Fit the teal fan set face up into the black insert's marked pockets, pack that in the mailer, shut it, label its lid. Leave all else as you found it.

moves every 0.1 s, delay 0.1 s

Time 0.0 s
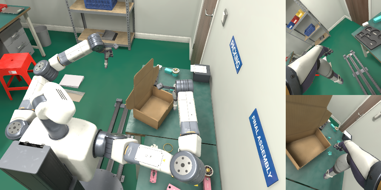C546 R544689416500600500515500599096t515488623i521606624m504606625r487607622l472604602e539656311 L445684493500600500485500401096t515512623i521394624m504394625r487393622l472396602e368669448

hold
R500499500 L500499500
R500497500e500497500 L500497500e500497500
R500493500e500493500 L500493500e500493500
R500490500e500489500 L500490500e500489500
R500487500e500486500 L500487500e500486500
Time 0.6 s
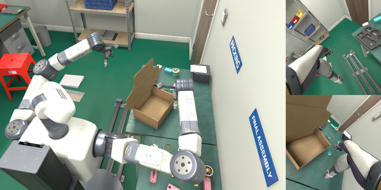C546 R544687416500600500515500599096t515488623i521606624m504606625r487607622l472604602e539655311 L445683493500600500485500401096t515512623i521394624m504394625r487393622l472396602e368667448

R500483500e500483500 L500483500e500483500
R500480500e500480500 L500480500e500481500
R500478500e500479500 L500478500e500479500
R500475500e500478501 L500475500e501477499
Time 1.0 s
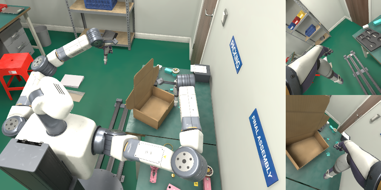C546 R544680416500600500515500599096t515488623i521606624m504606625r487607622l472604602e539648311 L446676493500600500485500401096t515512623i521394624m504394625r487393622l472396602e368661448

R500475500e500479501 L500475500e501477499
R500478500e500480500 L500478500e500479500
R500480500e500480500 L500480500e500480500
R500480500e500480500 L500480500e500480500
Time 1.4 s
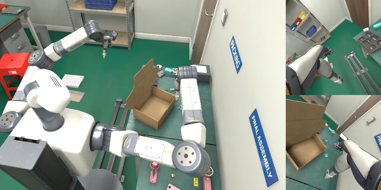C546 R544670416500600500515500599096t515488623i521606624m504606625r487607622l472604602e539639312 L445665493500600500485500401096t515512623i521394624m504394625r487393622l472396602e368651447

R500479500e500480500 L500480500e500480500
R500480500e500480500 L500481500e500480500
R500482500e500480500 L500481500e500481500
R500481500e500480500 L500480500e500480500
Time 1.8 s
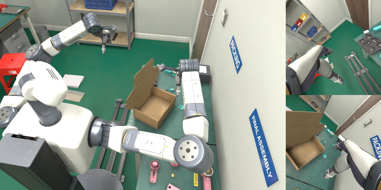C546 R544661416500600500515500599096t515488623i521606624m504606625r487607622l472604602e539630312 L445657493500600500485500401096t515512623i521394624m504394625r487393622l472396602e368643447

R500480500e500480500 L500480500e500480500
R500480500e500480500 L500480500e500480500
R500481500e500480500 L500481500e500481500
R500480500e500480500 L500481500e500480500
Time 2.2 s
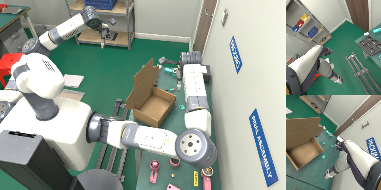C546 R544653416500600500515500599096t515488623i521606624m504606625r487607622l472604602e539622312 L445649493500600500485500401096t515512623i521394624m504394625r487393622l472396602e368634447

R500480500e500480500 L500480500e500480500
R500480500e500480500 L500479500e500480500
R500480500e500480500 L500480500e500480500
R500479500e500480500 L500480500e500480500
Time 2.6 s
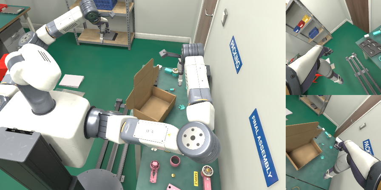C546 R544645416500600500515500599096t515488623i521606624m504606625r487607622l472604602e539614312 L445640493500600500485500401096t515512623i521394624m504394625r487393622l472396602e368626447

R500480500e500480500 L500480500e500480500
R500480500e500480500 L500479500e500480500
R500482500e500481500 L500481500e499481500
R500481500e500481500 L500481500e500481500
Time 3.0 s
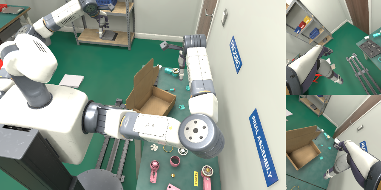C546 R544636416500600500515500599096t515488623i521606624m504606625r487607622l472604602e539605312 L445632493500600500485500401096t515512623i521394624m504394625r487393622l472396602e368617447

R500480500e500481500 L500481500e500480500
R500481500e500481500 L500482500e500481500
R500482500e500481500 L500482500e500481500
R500482500e500481500 L500481500e500482500
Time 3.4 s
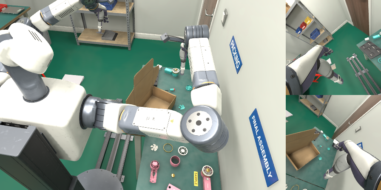C546 R544628416500600500515500599096t515488623i521606624m504606625r487607622l472604602e539597312 L445624493500600500485500401096t515512623i521394624m504394625r487393622l472396602e368609447

R500480500e500481500 L500480500e500481500
R500480500e500481500 L500481500e500481500
R500481500e500481500 L500481500e500481500
R500482500e500481500 L500481500e500481500
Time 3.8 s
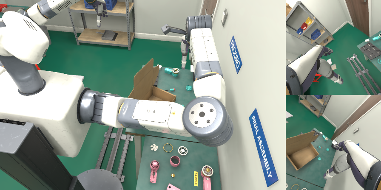C546 R544620416500600500515500599096t515488623i521606624m504606625r487607622l472604602e539589312 L445616493500600500485500401096t515512623i521394624m504394625r487393622l472396602e368601447

R500482500e500481500 L500482500e499482500
R500480500e500481500 L500481500e500481500
R500481500e500481500 L500482500e500481500
R500482500e500481500 L500481500e500481500
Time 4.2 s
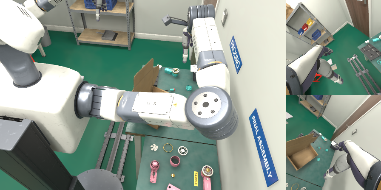C546 R544612416500600500515500599096t515488623i521606624m504606625r487607622l472604602e539581312 L445608493500600500485500401096t515512623i521394624m504394625r487393622l472396602e368593447

R500482500e500481500 L500481500e500481500
R500482500e500481500 L500482500e500482500
R500481500e500481500 L500481500e500481500
R500481500e500481500 L500481500e500480500
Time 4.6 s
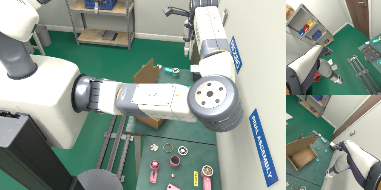C546 R544604416500600500515500599096t515488623i521606624m504606625r487607622l472604602e539573312 L445600493500600500485500401096t515512623i521394624m504394625r487393622l472396602e368585447

R500481500e500481500 L500481500e500481500
R500480500e500481500 L500481500e500481500
R500481500e500481500 L500481500e500481500
R500483500e500481499 L500482500e499482501
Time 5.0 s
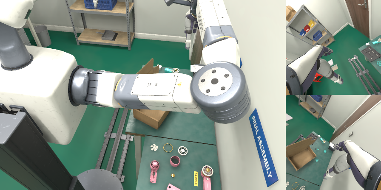C546 R544596416500600500515500599096t515488623i521606624m504606625r487607622l472604602e539565312 L445592493500600500485500401096t515512623i521394624m504394625r487393622l472396602e368577447

R500485500e500481499 L500485500e498483501
R500488500e500484499 L500488500e498486501
R500492500e500490499 L500492500e499491501
R500495500e500495500 L500495500e500495500
